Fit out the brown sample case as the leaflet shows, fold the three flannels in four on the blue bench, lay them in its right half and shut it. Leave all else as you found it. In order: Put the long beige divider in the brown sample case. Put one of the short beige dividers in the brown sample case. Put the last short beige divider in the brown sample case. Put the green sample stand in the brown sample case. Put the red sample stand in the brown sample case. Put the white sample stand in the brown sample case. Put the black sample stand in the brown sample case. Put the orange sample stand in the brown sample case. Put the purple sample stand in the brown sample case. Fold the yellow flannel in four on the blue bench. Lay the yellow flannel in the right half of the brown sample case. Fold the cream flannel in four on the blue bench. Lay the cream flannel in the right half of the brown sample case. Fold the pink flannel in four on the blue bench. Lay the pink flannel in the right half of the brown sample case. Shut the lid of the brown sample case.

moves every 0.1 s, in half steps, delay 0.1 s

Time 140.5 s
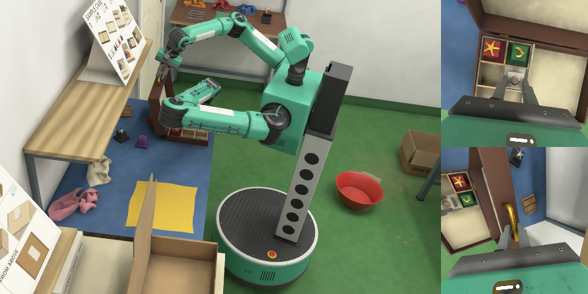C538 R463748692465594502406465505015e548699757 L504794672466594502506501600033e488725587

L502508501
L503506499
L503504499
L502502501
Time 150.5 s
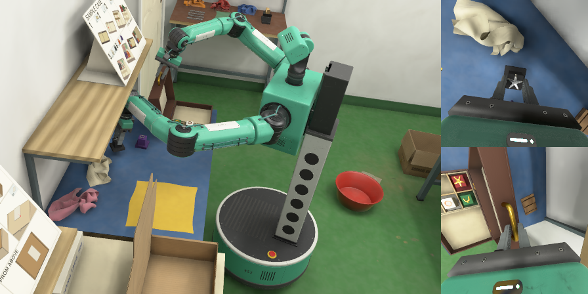C538 R463748692465594502406465505015e548699757 L428793617479597490453499588033e499732554

L529492475499532502500
L534494484499532502500
L537492490499530502500
L538490493499530502500
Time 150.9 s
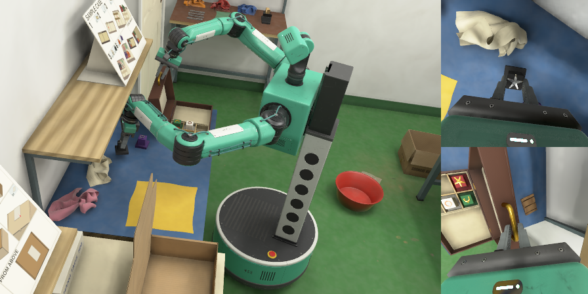C538 R463748692465594502406465505015e548699757 L435792612476597495478500598033e507733542

L541490495499532502500e525496470
L543492496500532500500
L544490499500532500500
L544488499500532500500
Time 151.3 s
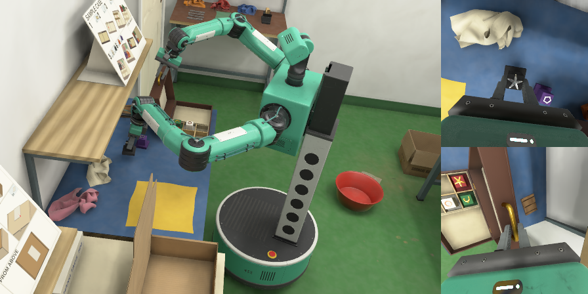C538 R463748692465594502406465505015e548700757 L443790611475597500499500600033e511733537

L547488498499532502500
L548488499499532502500
L549488501500532500500
L549490501500532500500
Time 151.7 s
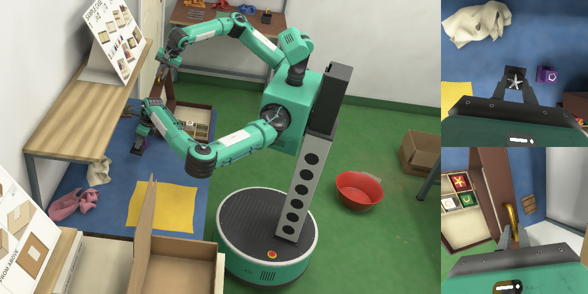C538 R463748692465594502406465505015e548700757 L452788611475597506523500597033e517734531

L549490501500532500500
L549490501500532500500
L553492503499532497500
L557492508497532496500
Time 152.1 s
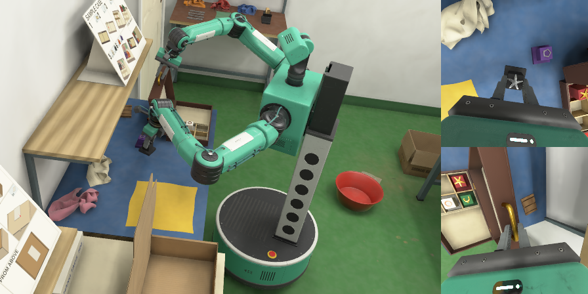C538 R463748692465594502406465505015e548700757 L463787611477597512546500589033e523736526

L559490513496532498500e512496491
L558490515496532498500e509496491
L557492517497532496500e508494493
L558494520497532496500e505496496
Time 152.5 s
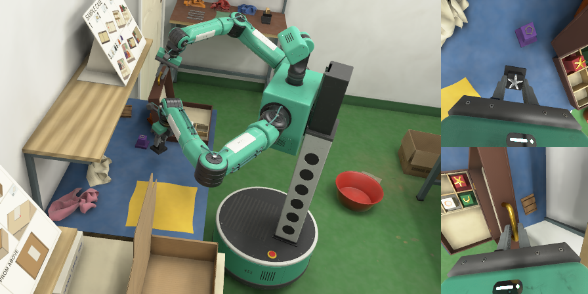C538 R463748692465594502406465505015e548699757 L475785614482597515566501575033e526735523

L553492524498530499500e496502503
L549494527498530499500e493498505
L548498528499532497500
L545498531499532497500
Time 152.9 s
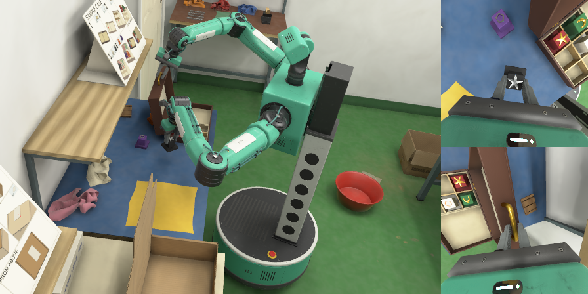C538 R463748692465594502406465505015e548699757 L485784619487598517582501558033e527735523

L543498534500532500500
L545500538500532500500
L545502543500532500500
L541502547500532500500
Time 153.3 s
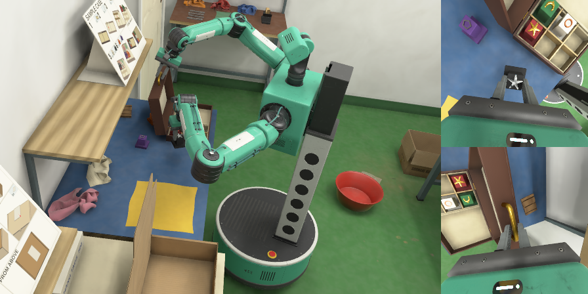C538 R463748692465594502406465505015e548700757 L496785628493598520594500534033e522734527

L535502553500532500500
L530502559500532500500
L527502569500530500500e445484559
L522504578500528500500e441478572
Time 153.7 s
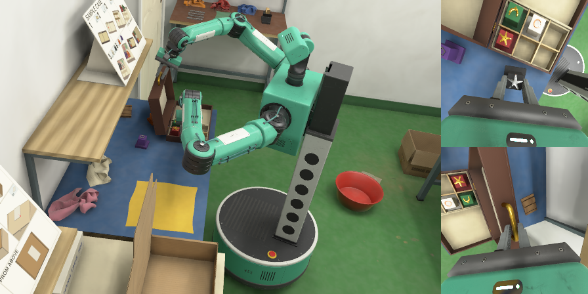C538 R463748692465594502406465505015e548700757 L501786638497598521599500513033e515732533

L516506579500526500500
L511510572500522500500
L506514553502512501500
L497516535
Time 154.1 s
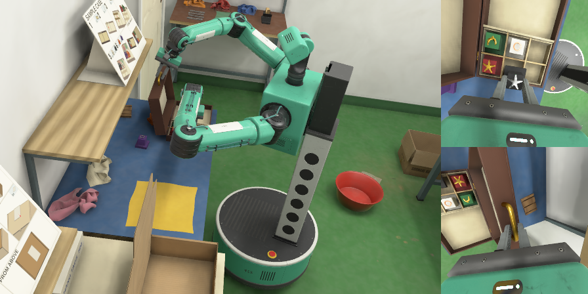C538 R463748692465594502406465505015e548699757 L504788655501598521600500495033e501729551

L498512517
hold
hold
hold
L501498498499502502500
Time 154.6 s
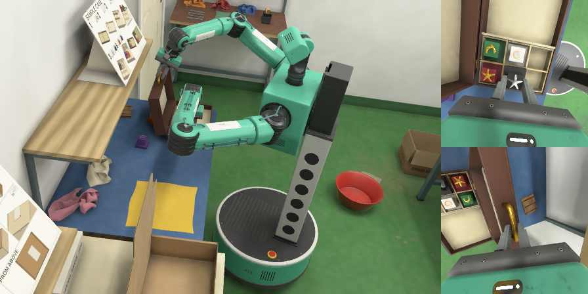C538 R463748692465594502406465505015e548699757 L503790657501598521600500495033e500730553

L500498496
L500498496500502500500
L499498497
L501500498
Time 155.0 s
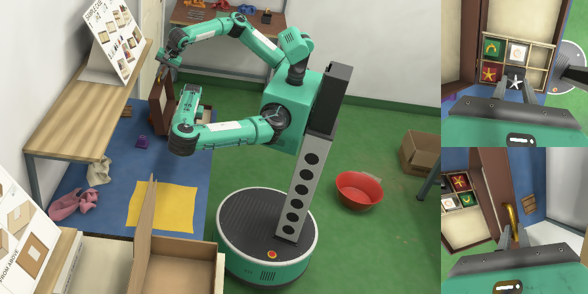C538 R463748692465594502406465505015e548699757 L503790656501598521600501494033e500730552

L502502501
L502504501
L502504501
L503504499
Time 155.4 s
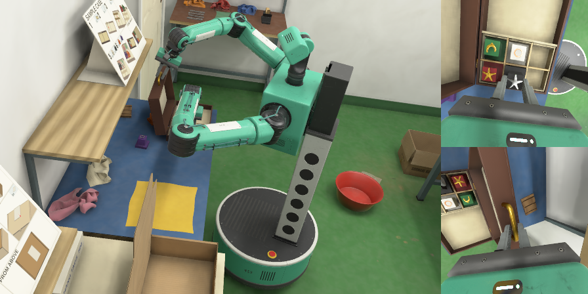C538 R463748692465594502406465505015e548699757 L502791656501598521600501494033e500730552

L503504499
L502504501
L502506501
L504506502
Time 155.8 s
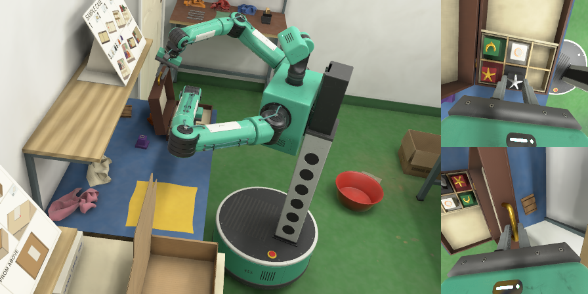C538 R463748692465594502406465505015e548699757 L502793656501598521600500494033e500731552

L504506502
L502506501
L502508501
L502508501
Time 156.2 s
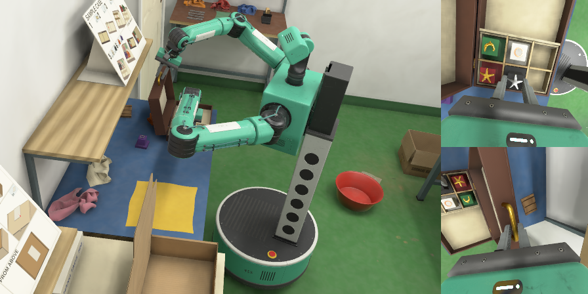C538 R463748692465594502406465505015e548699757 L502795656501598521600501494033e500732553

L502506501
L502506501
L502504501
L502502501
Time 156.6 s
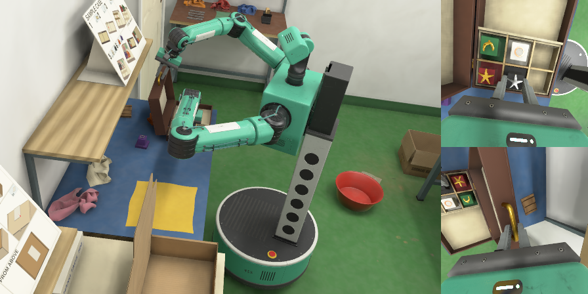C538 R463748692465594502406465505015e548699757 L502796656501598521600500494033e500733553

L504502502
L504502502
L502502501
L502502501
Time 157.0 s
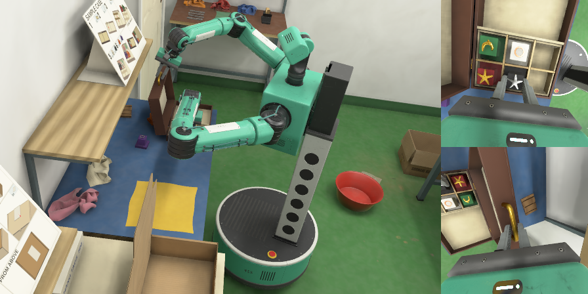C538 R463748692465594502406465505015e548699757 L502797656501598521600501494033e500733553

L502502501
L502502501
L502504501
L502498501
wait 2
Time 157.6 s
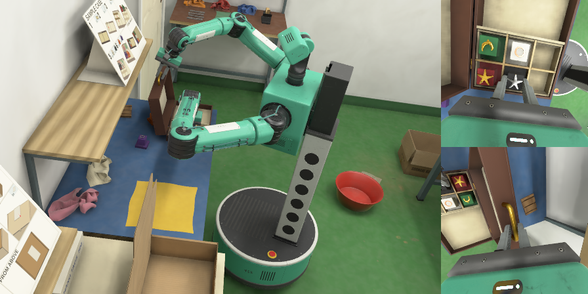C538 R463748692465594502406465505015e548700757 L502798656501598521600500494033e500734553

hold
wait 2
L504498500500500500511
hold
L502498501
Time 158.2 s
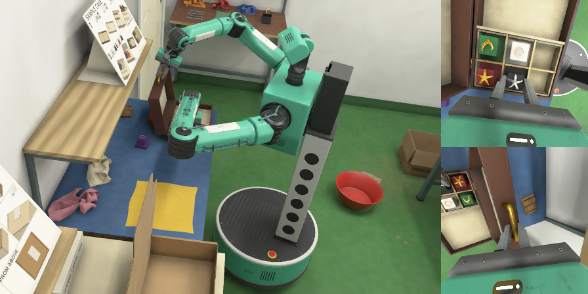C538 R463748692465594502406465505015e548699757 L503798656501598521600500494044e500734553

hold
hold
hold
L502482501500500500506
L504466502
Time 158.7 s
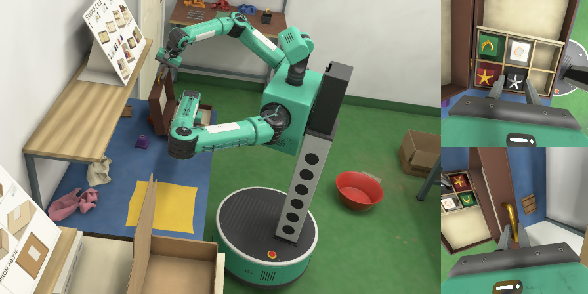C538 R463748692465594502406465505015e548699757 L502798656501598521600500494046e500734553

L504458502
L502460496500502500500
L498468483502506501500
L494478465503510499500
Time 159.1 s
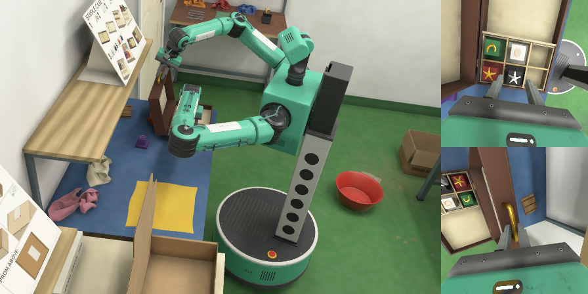C538 R463748692465594502406465505015e548699757 L502789655501598522600501492050e501731550

L490488442503510499500
R504498500 L484490428504510500500
R516496500499500502500 L484492423504510500500e559512428
R530492500500500504500 L483494425503512499500e558512434
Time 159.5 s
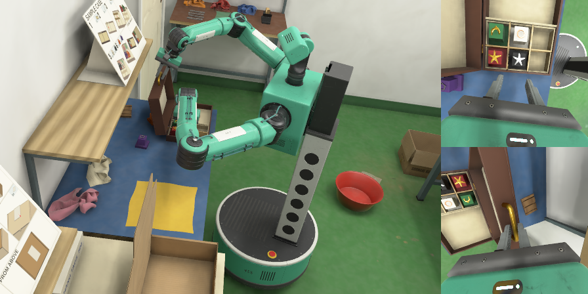C538 R464748692465594502407465505016e548699758 L499787640503597525599501484050e513733536

R543488500501500507500 L481496438503514499500e548510453
R555488500501500510500 L474498447504516497500
R567490498501500512500 L459500458505516498500
R574494497501500512500 L445504463505518498500
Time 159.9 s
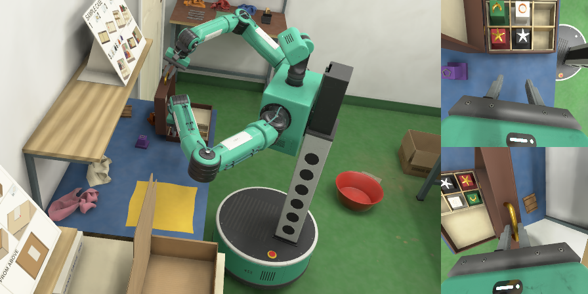C538 R473746692459591503409459505016e552697762 L494786629508596527597500474050e520735528

R575498495501500512500 L436506470505518498500
R574504497501500512500 L431506476505518498500
R574510497500500513500e529480527 L435506490505518498500
R574514497500500513500e527480521 L443504505504518500500
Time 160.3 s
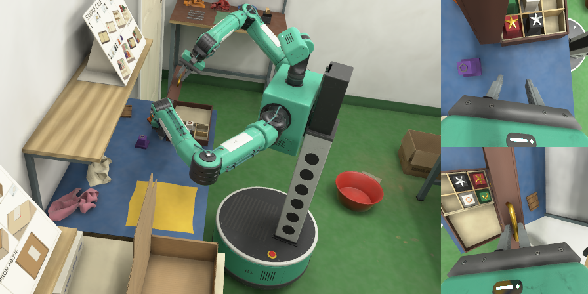C538 R489746691450587503413450505015e560692770 L480788623513594530592499462050e522737527

R573518496501500512500 L450504521504518500500
R571524495501500512500 L454504534504520497500
R567528498501500512500 L455504546504520497500
R565532497502500513500 L458504557503520499500
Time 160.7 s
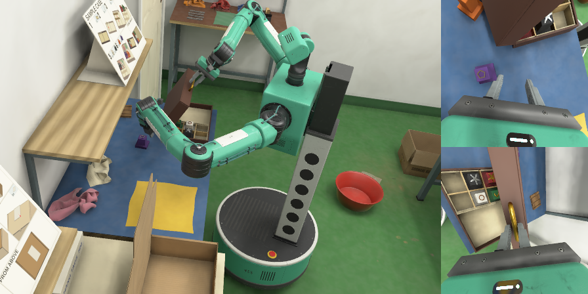C538 R505752690441581503419441505015e566688774 L467790629520593531585499447050e511737537

R558534497501500512500 L466502563504520500500
R551532498501500512500 L472502564505518498500
R539528498500500509500 L478502563503516499500e459496564
R529520497e495500493 L481502560500516500500
